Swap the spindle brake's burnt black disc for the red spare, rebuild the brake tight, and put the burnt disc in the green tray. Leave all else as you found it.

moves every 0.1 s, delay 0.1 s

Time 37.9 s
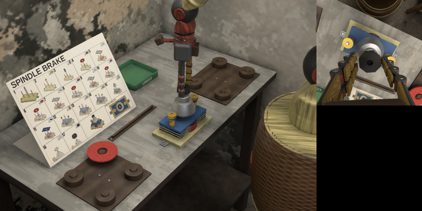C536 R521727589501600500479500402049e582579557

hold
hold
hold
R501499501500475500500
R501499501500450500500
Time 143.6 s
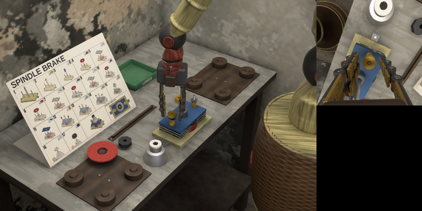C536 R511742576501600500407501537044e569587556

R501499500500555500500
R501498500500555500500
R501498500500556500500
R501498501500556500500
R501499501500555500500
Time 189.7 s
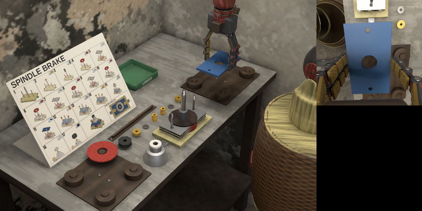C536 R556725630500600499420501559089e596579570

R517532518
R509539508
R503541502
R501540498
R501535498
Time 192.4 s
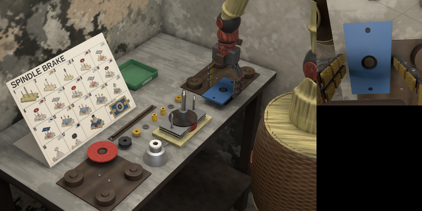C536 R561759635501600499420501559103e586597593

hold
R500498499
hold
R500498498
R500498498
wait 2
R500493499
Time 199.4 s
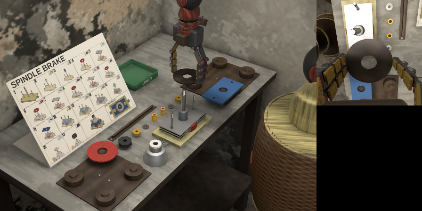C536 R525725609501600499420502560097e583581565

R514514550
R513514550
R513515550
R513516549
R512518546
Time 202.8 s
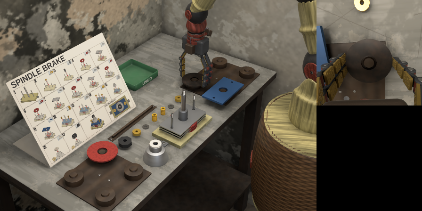C536 R534759655501600500420500560097e572607602

hold
R500498499500500500500
hold
hold
hold
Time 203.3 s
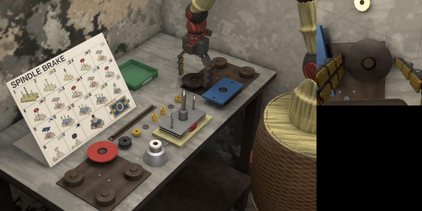C536 R534760655501600500420501560112e572608602

R500493498
R497488495
R490486486
R483489476
R477492468
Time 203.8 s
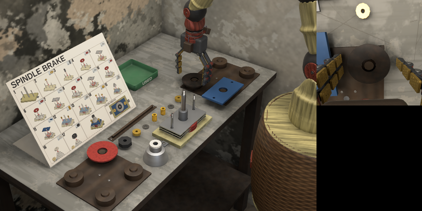C536 R531756651500600500420500560112e572605599

R472494463
R469495459
R468496456
R467496456
R467496456
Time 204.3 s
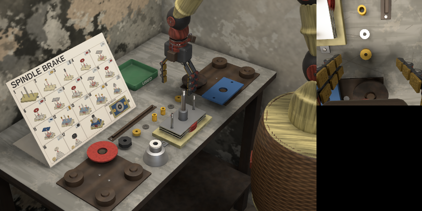C536 R516754630501600501420500560112e565602588

R467497456
R468497456
R467496456
R467496456
R467496456
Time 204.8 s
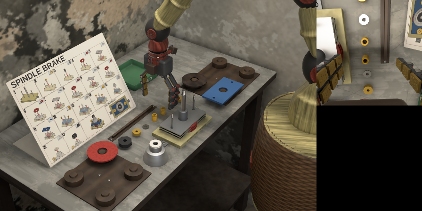C536 R498752607501600501420500560112e556601575

R467497456
R467496456
R467496456
R467497456
R467497457
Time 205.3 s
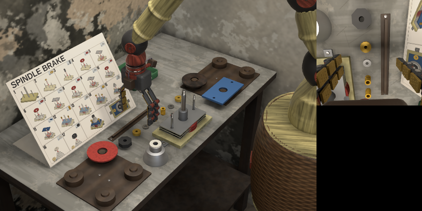C536 R481751583501600501420500560112e548603563

R467496457
R467496458
R468497458
R469497459
R473500464
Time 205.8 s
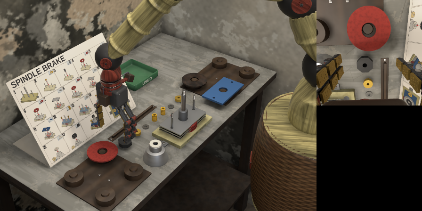C536 R463750559501600501420500560112e539607550

R478504471
R487507483
R495508493
R500505499
hold
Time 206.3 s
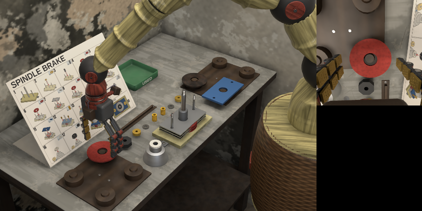C536 R455754548501600501420500560112e533613544

hold
hold
hold
R502499502
R502498503
hold
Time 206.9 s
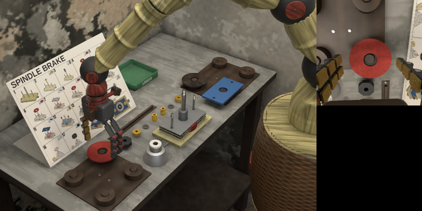C536 R455754548501600501420500560112e532613544

R501498501
hold
hold
R501503501
R501508501
R501511502
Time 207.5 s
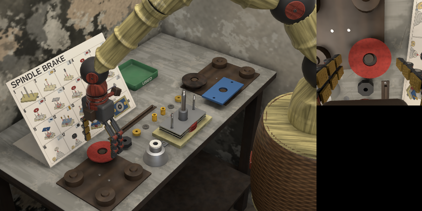C536 R455756549501600500420500560112e532614544

R501510502
hold
R501500500
hold
R501498501500500500470
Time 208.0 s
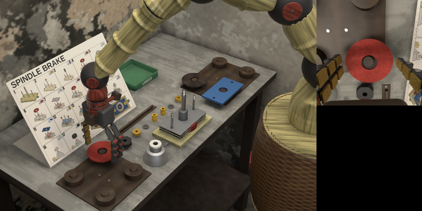C536 R455759549501600500420500560112e530616544

R501498501
hold
hold
hold
hold
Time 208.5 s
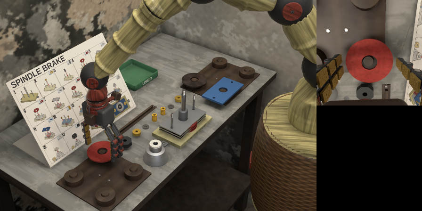C536 R455759549501600501420500560109e530616544

hold
hold
hold
hold
hold
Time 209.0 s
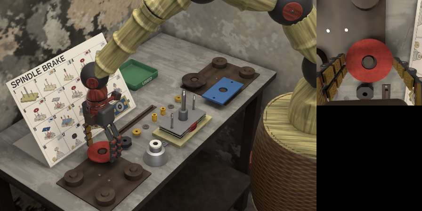C536 R455759549501600500420500560098e530616544

hold
hold
hold
R501493501
R503486501
R509477505
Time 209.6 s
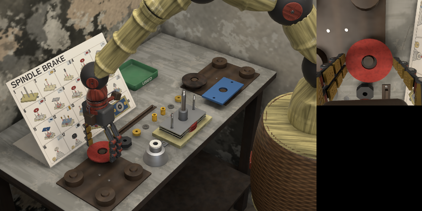C536 R455759549501600501420500560098e531616544

R517473509
R525472515
R532474519
R539476523
R543476525
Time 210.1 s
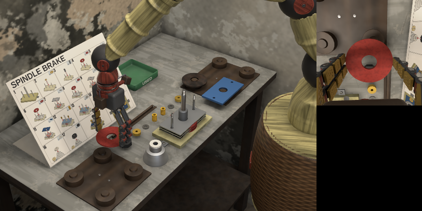C536 R465746555500600500420500560098e541604547

R545476526
R545475526
R546476526500500499500
R546476526
R545476526
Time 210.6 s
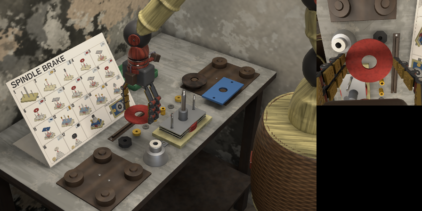C536 R488734569500600500420500560098e560590552

R545475526
R545475526
R545477526
R541486524
R535497521
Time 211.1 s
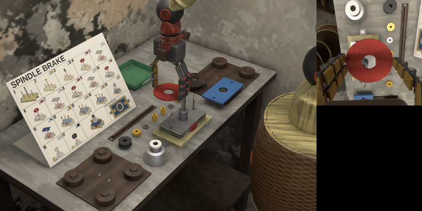C536 R511722583499600500420500560098e581580554

R523514514
R511528507
R504538502
R502539500
R502533500
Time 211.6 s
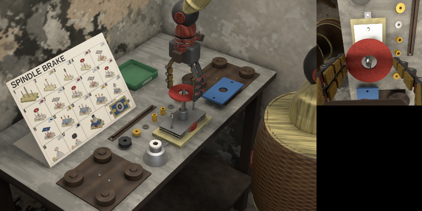C536 R521732589501600500420501560098e580582558

R502525500
R502515500
R500507500
R500504500
R501504499
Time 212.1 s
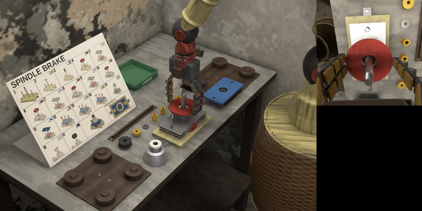C536 R521744589501600500420501560098e573588562

hold
hold
R501498500
hold
hold
R501500500
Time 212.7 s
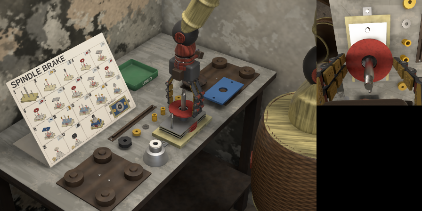C536 R521746589501600500420501560098e572589563

R501501499
R501501499
R501501500
R501502500
R501503500
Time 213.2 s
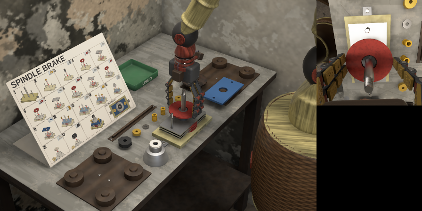C536 R521747589501600500420501560098e571589563

R501503500
R501503500
R501504500
R501504500
R501504500
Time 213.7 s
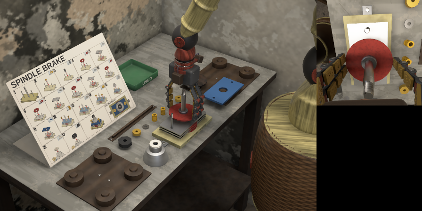C536 R521750589501600500420501560098e569591564

R501504499
R501504499
R501504500
R501504500
R501504500
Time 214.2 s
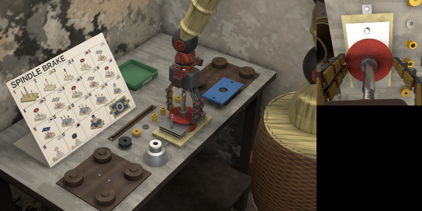C536 R521753589501600500420501560098e568592565

R501504500
R501504500
R501503500
R501502500
R501498500
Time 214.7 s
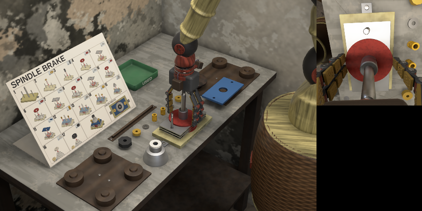C536 R521755589501600500420501560098e566594566

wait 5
R501499499500500500514
hold
hold
hold
hold
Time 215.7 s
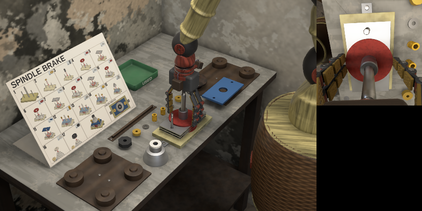C536 R521755589501600500420501560100e566594566

R501498500
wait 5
R501499499
hold
hold
R501493500
R503487502500500500491
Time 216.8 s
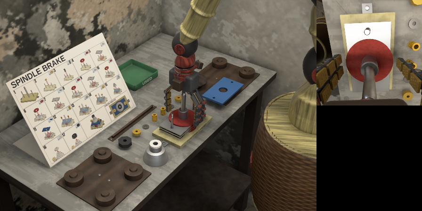C536 R521756589501600500420501560112e566594566

R509483510
R517484518
R526488528
R532493535
R535496539
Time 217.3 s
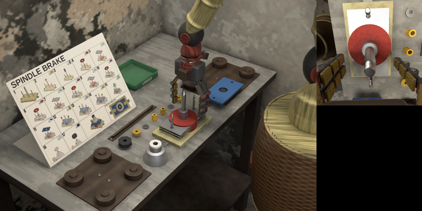C536 R528749596500600500420501560103e573590567

R536498541501500500500
R537498541
R538498540
R537498541
R536500540
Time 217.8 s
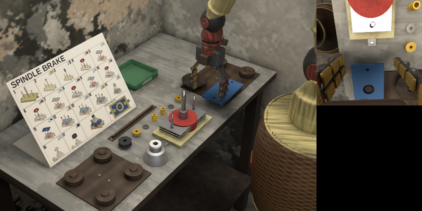C536 R546748618500600499420500560103e583589578

R532503536
R527506528
R516507517
R508509506
R502505501
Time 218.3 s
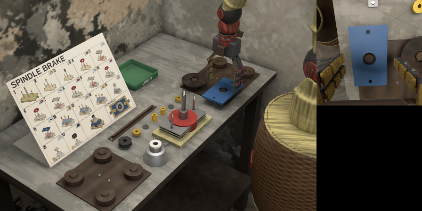C536 R561751635500600499420500560103e589592588

hold
hold
R501499499
hold
hold
hold
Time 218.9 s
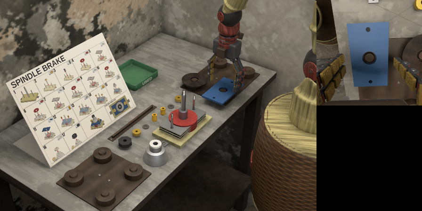C536 R561753636500600500420500560103e588593589

R500498498
hold
hold
hold
R501505499
R501511499
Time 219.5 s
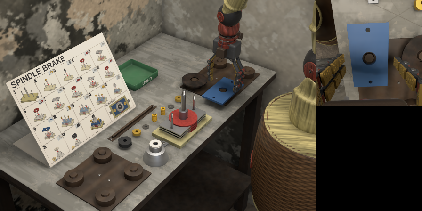C536 R561753635500600500420500560103e588593589

R501514499
R501512500
R501506499
hold
hold
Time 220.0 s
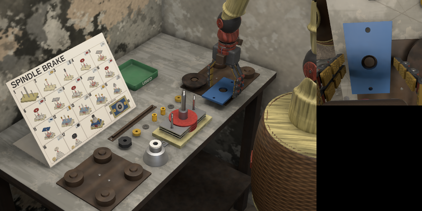C536 R561759636500600500420501560103e586597593

R501498499500500500476
R500499499
hold
hold
R501498499
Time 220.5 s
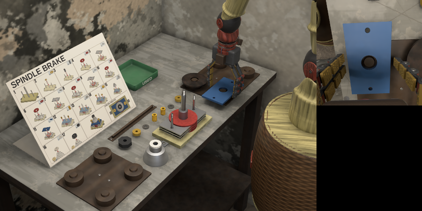C536 R561759636500600500420501560099e586597593

hold
hold
hold
hold
hold
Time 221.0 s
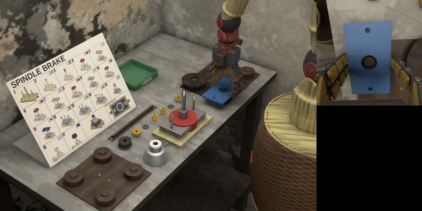C536 R561759635500600500420501560090e586597593

hold
hold
R501493499
R501486499
R500475499
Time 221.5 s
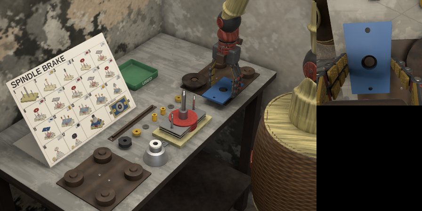C536 R561758636500600500420501560089e586597592

R500466498
R500461498
R498462497
R494465492
R489467488
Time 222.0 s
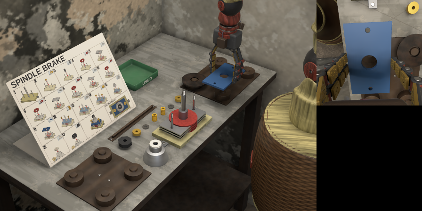C536 R560741635500600500420500560089e591588583

R483470479
R477473472
R472477466
R468480462
R466481460
